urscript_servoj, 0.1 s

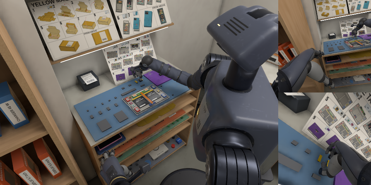R joints 7 39 13 97 17 -80 35, 500 -536 32, 0 0 -100, 74 -67 0, 18, tips 17 24 106, 17 70 107, 7 44 74, -10 41 66, -22 39 60. L joints -4 33 5 134 71 -71 5, 391 145 145, -4 -56 -83, -84 46 -27, 96, tips 15 12 123, 21 -106 124, 4 -106 125, -13 -107 122, -28 -104 102. Torso joints 686. Camera 219 467 817, 20 -73 -66, -97 -23 -4
servoj([0.1146, 0.6821, 0.2191, 1.6934, 0.3033, -1.3893, 0.6036]) # right
rq_move(208) # right
set_thumb([0.017, 0.024, 0.106]) # right
set_index([0.017, 0.070, 0.107]) # right
set_middle([0.007, 0.044, 0.074]) # right
set_ring([-0.010, 0.041, 0.066]) # right
set_little([-0.022, 0.039, 0.060]) # right
servoj([-0.0737, 0.5695, 0.0803, 2.3398, 1.2406, -1.2447, 0.0953]) # left
rq_move(0) # left
set_thumb([0.015, 0.012, 0.123]) # left
set_index([0.021, -0.106, 0.124]) # left
set_middle([0.004, -0.106, 0.125]) # left
set_ring([-0.013, -0.107, 0.122]) # left
set_little([-0.028, -0.104, 0.102]) # left
set_torso([0.686])

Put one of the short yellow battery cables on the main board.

servoj([0.1170, 0.6774, 0.2129, 1.6867, 0.2976, -1.3826, 0.6050]) # right
rq_move(207) # right
set_index([0.017, 0.069, 0.107]) # right
